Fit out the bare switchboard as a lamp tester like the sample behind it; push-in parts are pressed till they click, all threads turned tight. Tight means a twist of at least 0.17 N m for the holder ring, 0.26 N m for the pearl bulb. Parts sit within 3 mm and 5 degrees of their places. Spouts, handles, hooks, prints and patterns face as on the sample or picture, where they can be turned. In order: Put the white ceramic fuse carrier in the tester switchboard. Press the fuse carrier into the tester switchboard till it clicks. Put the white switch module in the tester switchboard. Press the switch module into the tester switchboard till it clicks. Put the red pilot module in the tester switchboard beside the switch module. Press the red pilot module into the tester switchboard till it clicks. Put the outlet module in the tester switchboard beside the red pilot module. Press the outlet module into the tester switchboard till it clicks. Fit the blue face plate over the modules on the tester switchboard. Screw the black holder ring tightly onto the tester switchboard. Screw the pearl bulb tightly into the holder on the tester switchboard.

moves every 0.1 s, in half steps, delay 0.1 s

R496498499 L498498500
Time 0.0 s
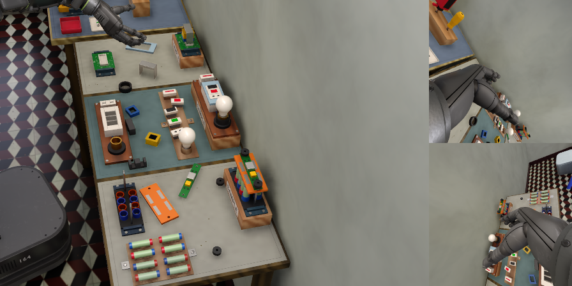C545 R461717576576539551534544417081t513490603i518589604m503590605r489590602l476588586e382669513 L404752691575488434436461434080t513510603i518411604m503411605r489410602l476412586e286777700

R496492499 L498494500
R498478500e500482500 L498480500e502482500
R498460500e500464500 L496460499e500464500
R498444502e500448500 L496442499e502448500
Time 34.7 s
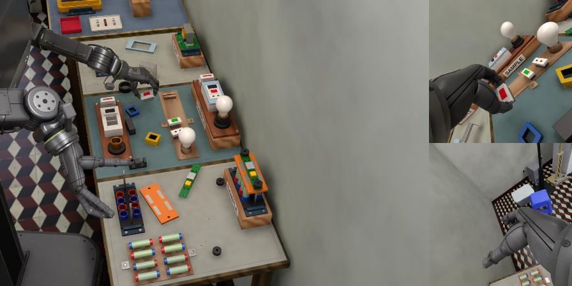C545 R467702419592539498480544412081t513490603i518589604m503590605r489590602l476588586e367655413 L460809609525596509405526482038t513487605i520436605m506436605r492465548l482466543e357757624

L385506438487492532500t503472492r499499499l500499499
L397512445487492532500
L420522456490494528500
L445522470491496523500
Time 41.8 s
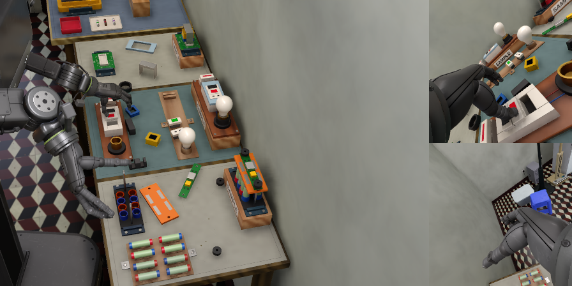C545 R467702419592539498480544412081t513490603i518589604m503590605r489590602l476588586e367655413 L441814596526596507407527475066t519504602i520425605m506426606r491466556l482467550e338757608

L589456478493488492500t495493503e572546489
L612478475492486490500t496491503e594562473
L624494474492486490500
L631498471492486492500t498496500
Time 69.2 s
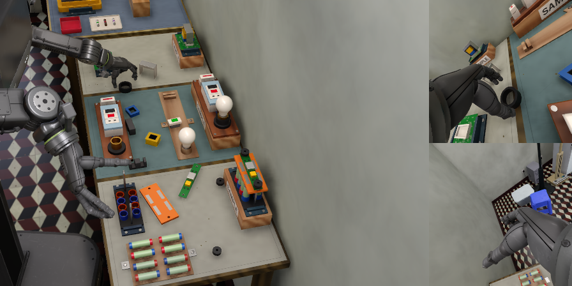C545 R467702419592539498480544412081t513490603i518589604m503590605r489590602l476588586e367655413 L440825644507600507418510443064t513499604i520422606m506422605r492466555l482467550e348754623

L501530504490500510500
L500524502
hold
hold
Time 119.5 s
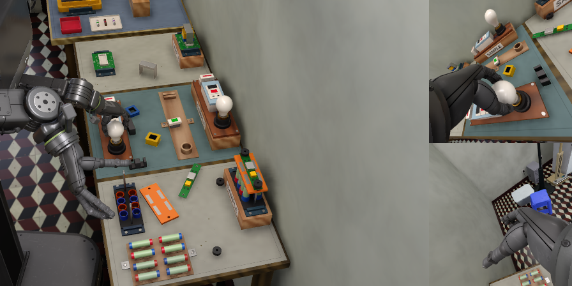C545 R467702419592539498480544412081t513490603i518589604m503590605r489590602l476588586e367654413 L442809567499600500414500448046t513491605i520432605m505432605r492466552l483467546e351770580

L500498502498628498500e541462707
L498498500498636500500r500500498l500499498
L498498500498638500500
L498498500498638502500
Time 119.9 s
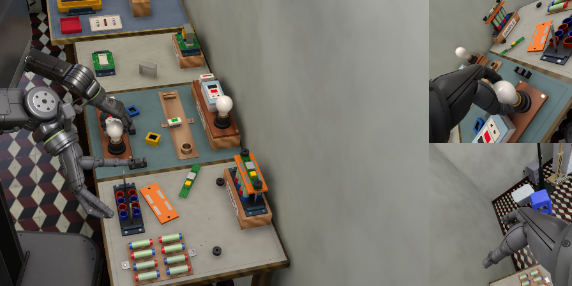C545 R466702419592539498480544412081t513490603i518589604m503590605r489590602l476588586e367654413 L442809566500600501401500516046t512492605i520433605m505432605r492466549l482466544e356765610

L498498500498638502500i499511499m500511498r500499499l500499499
L498498502500636502500
L497498503500634502500e645412577
L499498506500634500500t504475496r500499499
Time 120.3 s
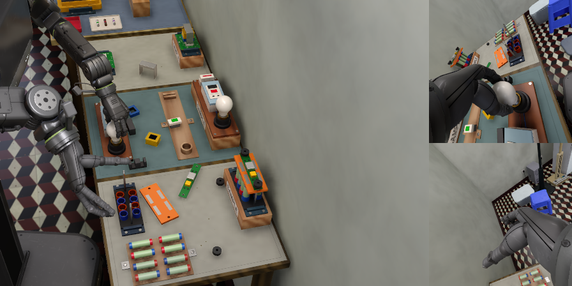C545 R467702420592539498480543412081t513490603i518589604m503590605r489590602l476588586e367654413 L441809566500600501441499581046t511493604i520434605m505433605r492465548l482465543e378750637

L499498504498636502500
L499498504498638502500
L498498502496638501500
L498498500496640501500e602510453
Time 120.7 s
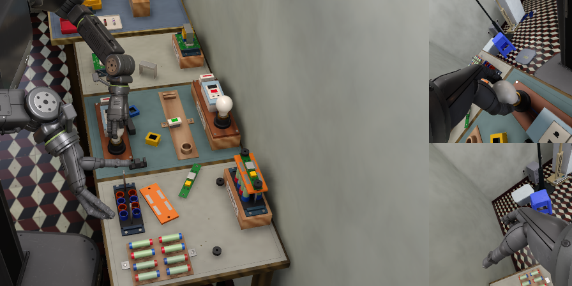C545 R467702419592539498480544412081t513490603i518589604m503590605r489590602l476588586e367654413 L441809566500600501512499599046t514492604i520433606m505433605r492465548l482465543e397743641

L496498499498640502500e619490450
L498498500500640502500t499476496r500499499e637468446
L498498502502640500500e642448441
L498498502502640500500e644432429
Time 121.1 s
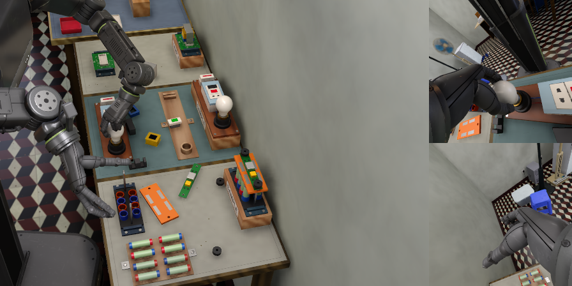C545 R467702419592539498480543412081t513490603i518589604m503590605r489590602l476588586e367654413 L441809566501600499578500562046t515492604i520433606m505433605r492464547l482465543e414742634

L498498502502640500500e643416416
L499496504502634500500e633408406
L499496504504620501500e608418407
L499496504504598501500t496475496i499511498m500509498e579434417
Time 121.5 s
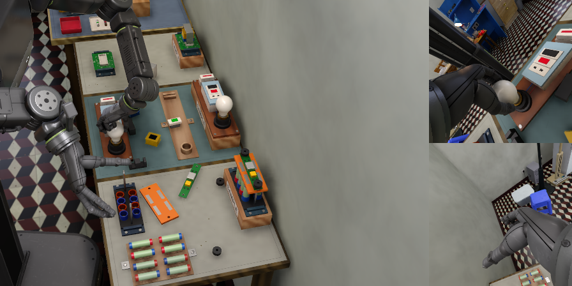C545 R467702419592539498479543412081t513490603i518589604m503590605r489590602l476588586e367654413 L441809566500600498600499491046t516492604i520433606m505433605r492464547l482465543e437731622

L499496504504564501500
hold
hold
hold
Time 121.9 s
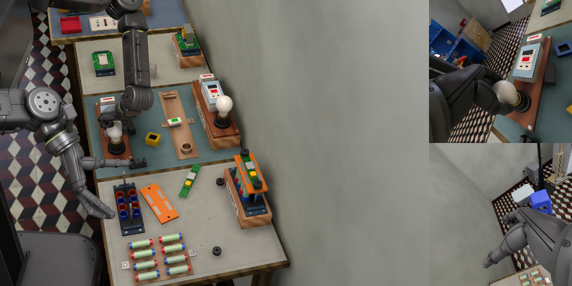C545 R467702419592539498480544412081t513490603i518589604m503590605r489590602l476588586e367654413 L441809567500600500591500458046t513492604i520433605m505432605r492464547l482465543e446723612

hold
Lt499477496
L498498500500498500500t499489499i499505499m500505499e505492495
L498498500500496500500t501500500i500499500m500500501e508488493
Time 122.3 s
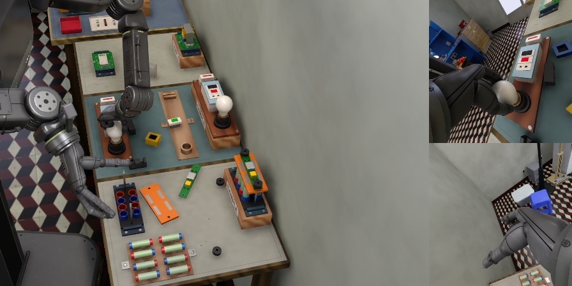C545 R467702419592539498480544412081t513490603i518589604m503590605r489590602l476588586e367654413 L441809567500600500590500457046t513492604i520433605m505432605r492464547l482465543e447723612

Lt500501500m500499500
Lt500501500i500498500m500498500
Lt500502500i500498500m500498499
Lt500503500i500497500m500497500
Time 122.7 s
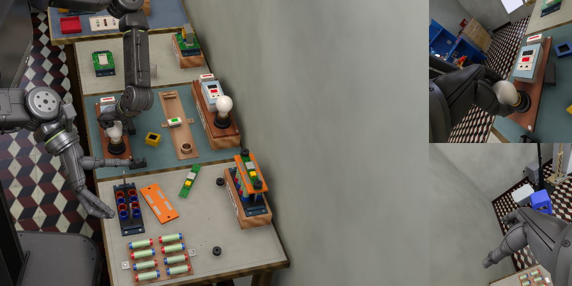C545 R467702419592539498480544412081t513490603i518589604m503590605r489590602l476588586e367654413 L441809567500600500591500459052t513494604i521430605m505430606r492464547l482465543e448721611

L498500502500498500500t500508500i500491500m500492500r500501501l500501502
L498498502500494500500t500508500i499490500m500490500r500502505l500502504
L498498502500472500500t500505500r500501504l500501503
L498498502500446498500r500501503
L498500502500412498500r500500502l501500501
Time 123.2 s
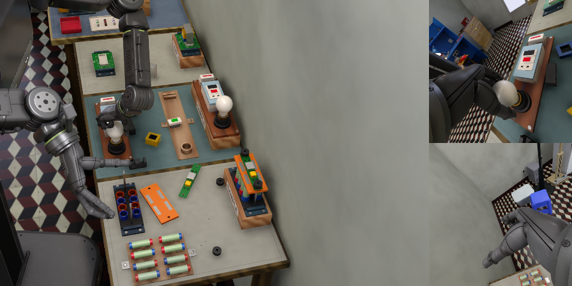C545 R467702419592539498480544412081t513490603i518589604m503590605r489590602l476588586e367654413 L441809567499600500593501463069t513502604i520420605m505421605r492466550l482467546e447721612

L498500502498388500500l500500501e458502571
L500500502498374500500r500500502
L500498502498366500500l500500501
L500498502500364500500r500500502l500500501
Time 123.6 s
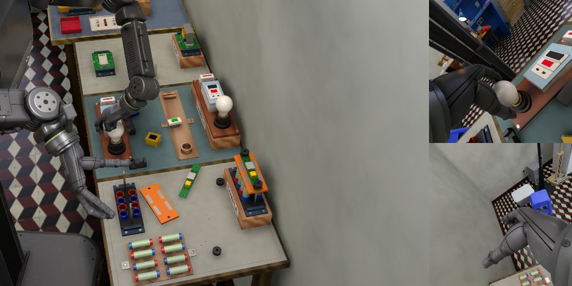C545 R467702419592539498480544412081t513490603i518589604m503590605r489590602l476588586e367654413 L441809566500600500599500517070t513502604i520420605m505419605r492466552l482467547e441722622

L500498502500364500500r500500503l501500503e427492582
L500498502498364500500
L500500500498364500500l500500501
L500500500498370500500
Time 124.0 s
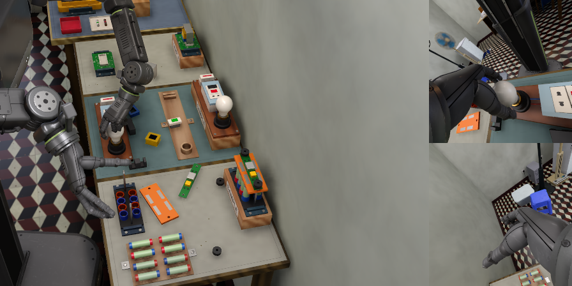C545 R467702419592539498480544412081t513490603i518589604m503590605r489590602l476588586e367654413 L441809567500600501560499580070t513502604i520420605m505419605r492466555l482467550e430721635

L498498500498378500500e435498545
L495496495496384499500e409532544
L495496495496384499500l501500501
L498496500497380497500
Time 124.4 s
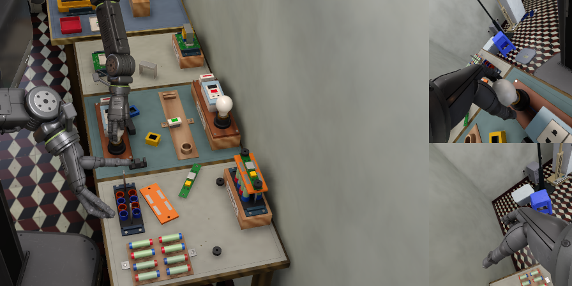C545 R467702419592539498480544412081t513490603i518589604m503590605r489590602l476588586e367654413 L441810567499600502494498600070t513502604i520420605m505419605r492466556l482467549e419721643

L502496502499372496500
L505496505499366496500
L507496504499362494500
L507494504499360494500
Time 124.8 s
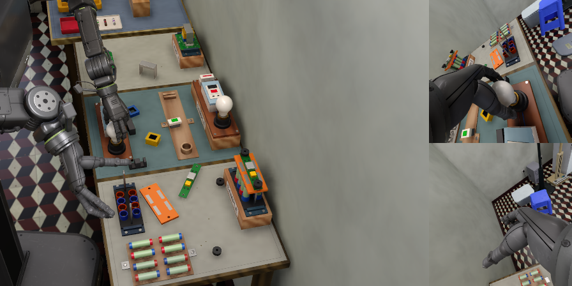C545 R467702419592539498480544412081t513490603i518589604m503590605r489590602l476588586e367654413 L441810566497600501433497574070t513502604i520420605m505419605r492466556l483467550e401733646

L503494503499360494500
L502494498499370494500e446608421
L502494492499398496500e393624391
L499496496501422496500e335626354
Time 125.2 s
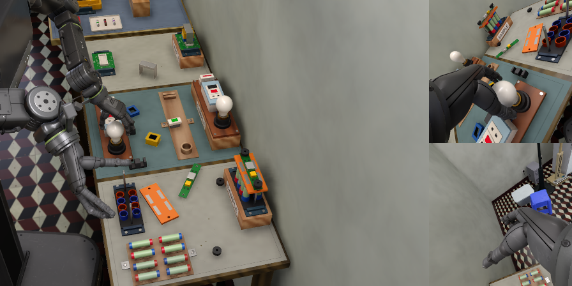C545 R467702419592539498480544412081t513490603i518589604m503590605r489590602l476588586e367654413 L442809567499600499400499507070t513502604i520420605m505419605r492466556l483467550e392748638

L494500507502438500500e311610326
L490504518506442501500e330580314
L490506518506444501500e369552314
L491504512504438501500e400532300
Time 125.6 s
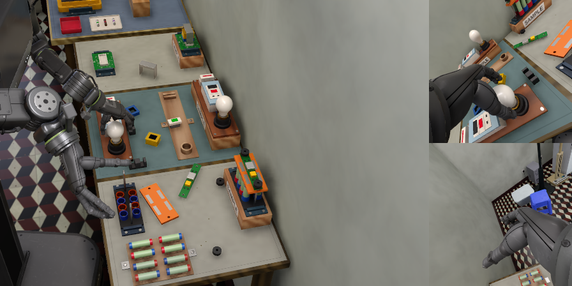C545 R467702419592539498480544412081t513490603i518589604m503590605r489590602l476588586e367654413 L443808565501600498405500469070t513502604i520420605m505419605r492466556l483467550e367766614

L494504507504432501500e427516292
L495502505503444503500e455504333
hold
L495500503502484500500
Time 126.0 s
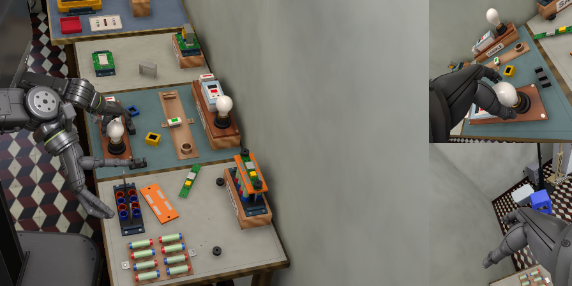C545 R467702419592539498480544412081t513490603i518589604m503590605r489590602l476588586e367654413 L442809567500600499421500438070t513502604i520420605m505419605r492466556l483467550e353771583

hold
hold
L500500502500500500500
Lt500495500i500504500m500504500
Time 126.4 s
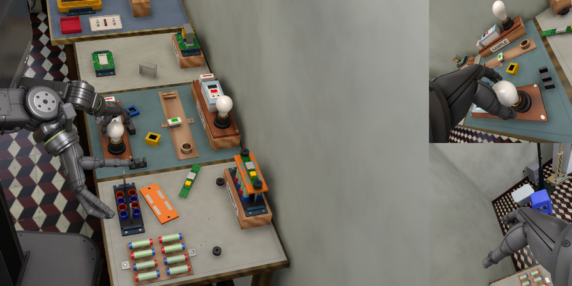C545 R467702419592539498480544412081t513490603i518589604m503590605r489590602l476588586e367654413 L442809567500600500426500433070t513502604i520420605m505419605r492466556l483467550e352770578

Li500505500m500505500
Lt500495500m500505500
Lt500495500i500505500m500505500
Lt500495500i500505500m500505500
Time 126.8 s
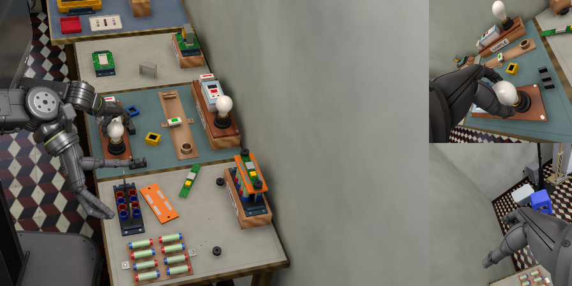C545 R467702418592539498480544412081t513490603i518589604m503590605r489590602l476588586e367654413 L442809567500600500426500433061t513498605i520424605m505424605r492466556l483467550e353770578

Lt500495500i500505500m500505500
Lt500499500i500505500m500505500
Lt500501500i500505500m500505500
Li500505500m500505500
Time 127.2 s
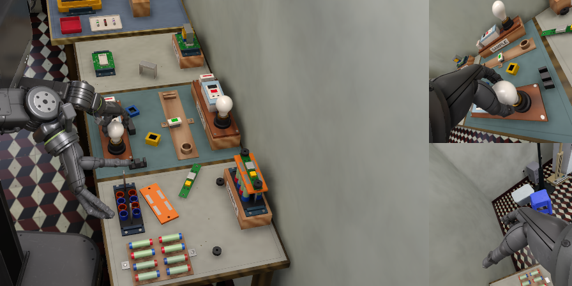C545 R467702419592539498480544412081t513490603i518589604m503590605r489590602l476588586e367654413 L442809567500600500425500433052t513494604i520430605m505429605r492466556l483467550e353770578

Lt500495500i500501500m500501500
Lt500484499i500506499m500506498r500500498l500500498
Lt501474496i499510498m500510497
L498500502500510500500t501472495i499513498m500513496r500500497l500500498
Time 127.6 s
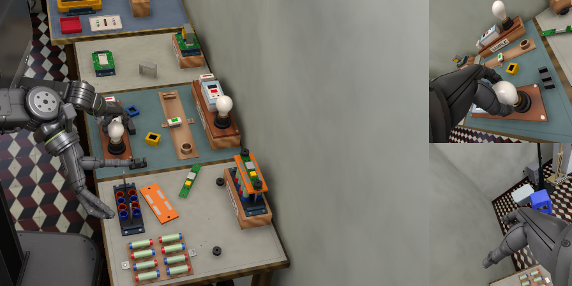C545 R467702419592539498480544412081t513490603i518589604m503590605r489590602l476588586e367654413 L442809567500600500426500433048t513493604i520432605m505432605r492466555l482467549e353770578

L498498502500534500500t502471495i499515498m500515497l500500498
L500498502500566500500r500500498
L500498502500600500500r500500498l500500498
L500498500498622500500r499500498l500500498e526468690
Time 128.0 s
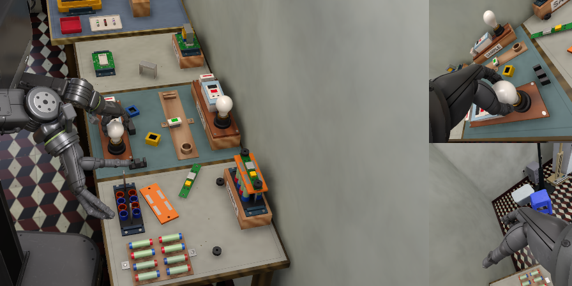C545 R467702419592539498480544412081t513490603i518589604m503590605r489590602l476588586e367654413 L442809567500600500413500451046t513492605i520433605m505432605r492466552l482467547e352770584

L498498500498636500500
L498498500498640500500t501471494r500500498l500499498
L498498498498642500500
L497498497498642500500
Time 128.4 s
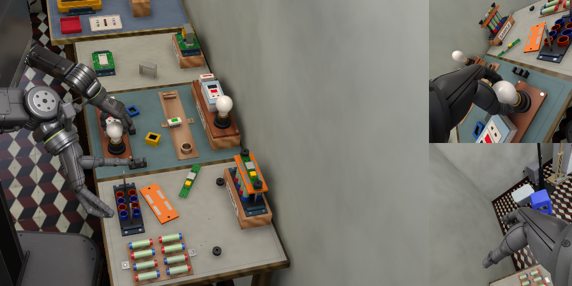C545 R467702419592539498480544412081t513490603i518589604m503590605r489590602l476588586e367654413 L442809566500600501403500524046t513492605i520433605m505432605r492466550l482466545e358764615

L496498499500642502500t503471494r500499498l500499498
L497498503500640502500
L499498506500640502500e641422555
L499498506498638502500t506469494i499512498r500499499
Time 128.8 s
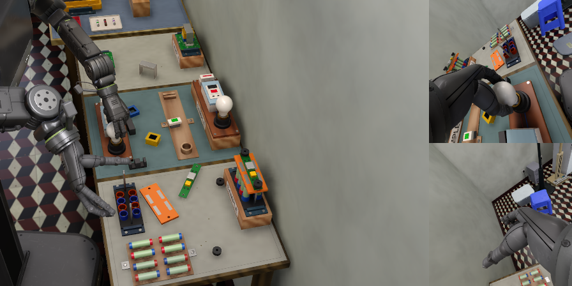C545 R467702420592539498480543412081t513490603i518589604m503590605r489590602l476588586e367654413 L441810566500600501450499586046t511493604i520435605m505433605r492465548l482465543e382748640

L499498504498640502500
L497498503498642502500
L498498502498644502500t501471494r499499499
L498498502498644502500e610506444
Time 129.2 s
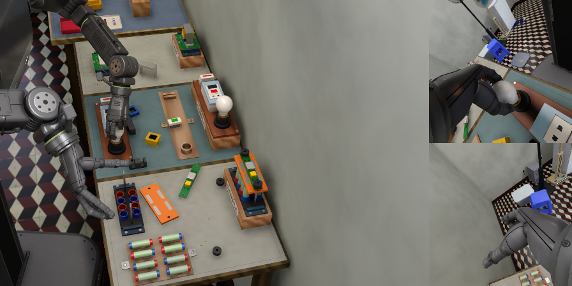C545 R467702419592539498480544412081t513490603i518589604m503590605r489590602l476588586e367654413 L441810566500600501525499597046t515492604i520433605m505433605r492464547l482465543e400743640

L498498502498644502500e627480444
L498498502500636502500e633460443
L498496502500620500500e623450445
L500496502502598500500e603446449
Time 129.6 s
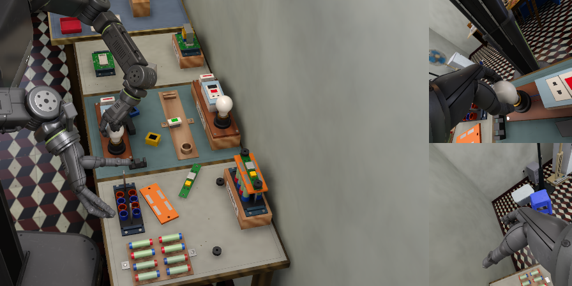C545 R467702419592539498480543412081t513490603i518589604m503590605r489590602l476588586e367654413 L441810566500600499586500551046t515492604i520433605m505433605r491464547l482465543e418742632

L499496504502578500500e584450455
L499498504502562498500e566454461
L498498502500552498500e555462463
L500498502500546500500t499471494i498514497e546466465
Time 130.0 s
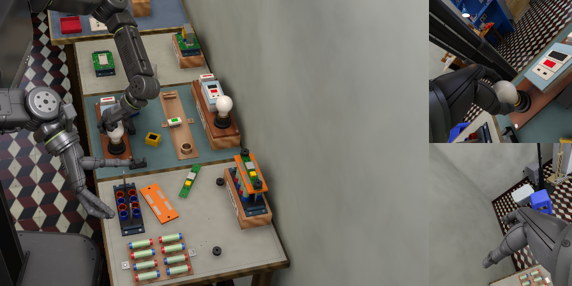C545 R467702419592539498480544412081t513490603i518589604m503590605r489590602l476588586e367654413 L441810567500600500600500509046t516492604i520433605m505433605r491464547l482465543e433734625

L499498504500544500500e540472466
L499498504500542500500t496471494e538470465
L500498502500540500500e536470465
L500498502500538500500e534470464
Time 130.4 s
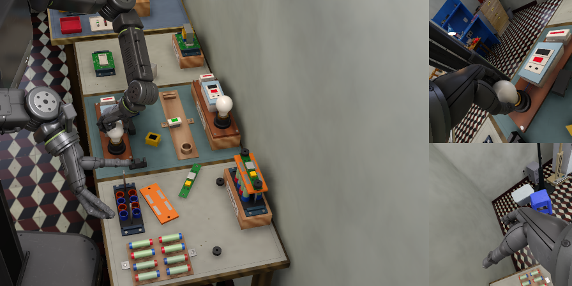C545 R467702419592539498480544412081t513490603i518589604m503590605r489590602l476588586e367654413 L441810567500600499599500485046t517492604i519433605m505433605r491464547l482465543e440729619

L500498502500536500500t494472494i500515498e532472464
L500496502500534498500e532468464
L500498502500534498500e530468464
L499498504500528500500t492472494e526472467
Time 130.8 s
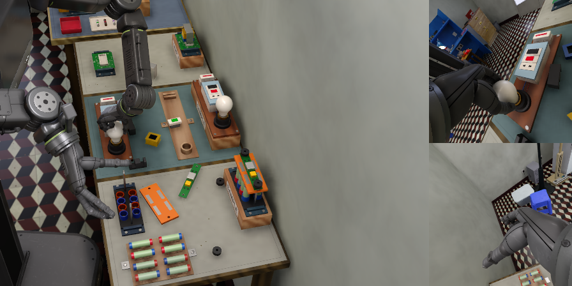C545 R467702419592539498480544412081t513490603i518589604m503590605r489590602l476588586e367654413 L441810567500600499594500467046t517492604i519432605m504433605r491464547l482465543e445724614

L500498502502520500500
hold
Lt490472494
hold
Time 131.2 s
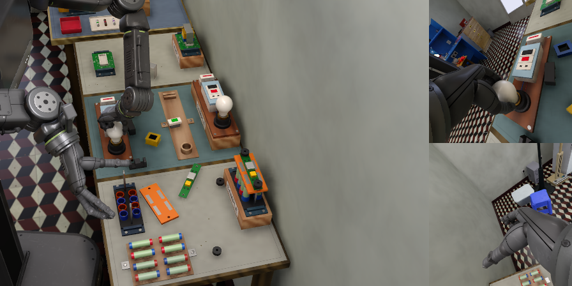C545 R467702419592539498480544412081t513490603i518589604m503590605r489590602l476588586e367654413 L441810567500600500591500458046t518491604i519432605m504433605r491464547l482465543e448720610

L498496502t488472493i500516497
hold
Lt490476495i500513498m501512497
L498496502500502500500t495490499i500505500m501505499
L498496502500498500500t501500500i499499500m500499500e505490495
L498496500500496500500t500501500i499498500e508486493
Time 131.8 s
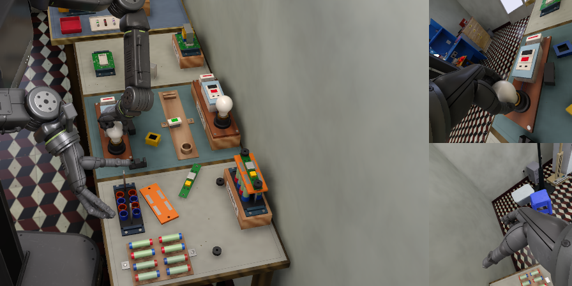C545 R467702419592539498480544412081t513490603i518589604m503590605r489590602l476588586e367654413 L441810567500600500591500459047t517492604i520432605m504432606r491464547l482465543e448720610

L498498500500494500500t500502500i499498500m500499500e508486493
L498498500500494500500t499502500i500498500m500498500e505490495
L498498502500492500500t499504500i500496500m500496500e502494500
Lt497508500i500490500m501490500r500500503l500501501e500498502
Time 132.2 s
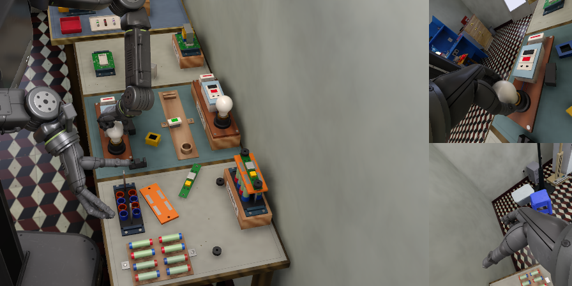C545 R467702419592539498480544412081t513490603i518589604m503590605r489590602l476588586e367654413 L441810567500600500592500462052t518494604i519429605m504430606r491464547l482465543e449718609

Lt497512500i500486500m501486500r500502505l500502504
L498484502500494500500t496510500m501487500r501503505
L498466502500488500500m501493499r500502504l501502504
L497436503500480500500r500499503l501500504e495460534
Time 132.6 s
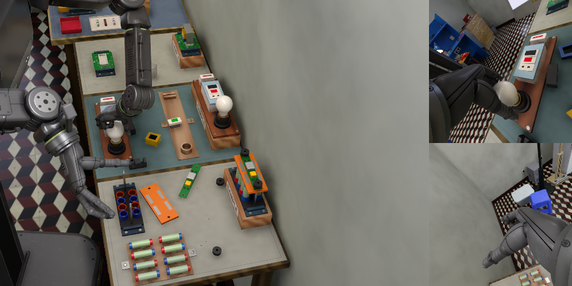C545 R467702419592539498480544412081t513490603i518589604m503590605r489590602l476588586e367654413 L441808567500600500594500465078t514506605i519415605m505416606r492466552l481467546e449718610

L494414509498472500500r500499503e493438541
L487418524499466496500r500500502
L475438542499460494500i501500500l500500501
L465460558500456490500
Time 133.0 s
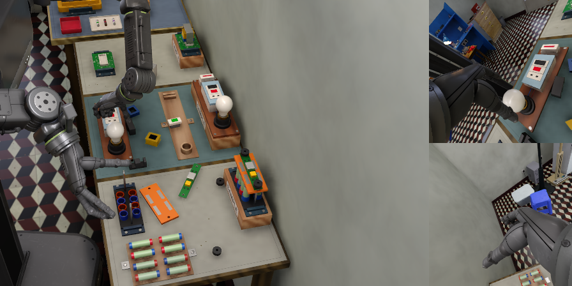C545 R467702419592539498480544412081t513490603i518589604m503590605r489590602l476588586e367654413 L440796569502600500598498480080t513507604i519414605m505415605r492466555l482467550e448709616

L460472569499454487500
L458478573499454487500
L458480573499454487500e400486603
L458482571501456488500e392498593
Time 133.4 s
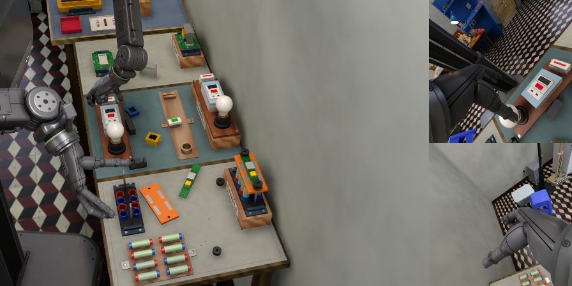C545 R467702419592539498480544412081t513490603i518589604m503590605r489590602l476588586e367654413 L435792580508600501599492505080t513507604i520415605m505415605r492466555l482467550e437704632

L461484567501458488500e385500586
L465486558500466490500e395498569
L472490545500472492500
L481492529501482494500
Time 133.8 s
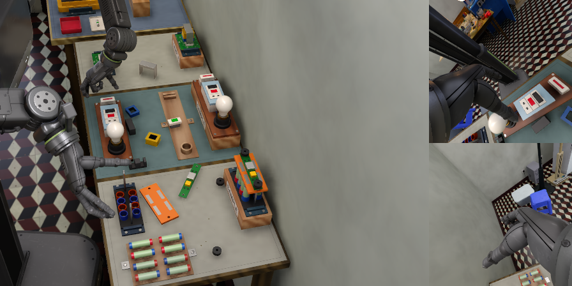C545 R467702419592539498480544412081t513490603i518589604m503590605r489590602l476588586e367654413 L429789590515599503595485527080t513507604i520414605m505415605r492466555l482467550e419703647

hold
hold
hold
hold
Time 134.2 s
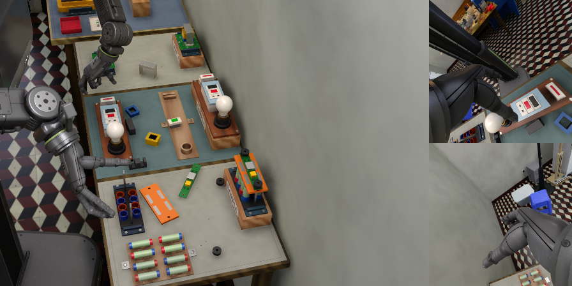C545 R467702419592539498480544412081t513490603i518589604m503590605r489590602l476588586e367654413 L427788593516599504593483533080t513507604i520414605m505415605r492466555l482467550e412703650

hold
hold
hold
hold
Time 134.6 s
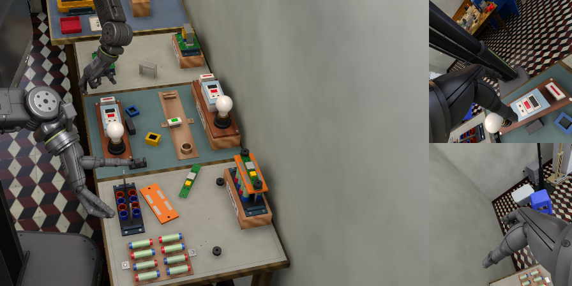C545 R467702419592539498480544412081t513490603i518589604m503590605r489590602l476588586e367654413 L427788593516599504593483533080t513507604i520414605m505415605r492466555l482467550e412703650

hold
hold
hold
hold
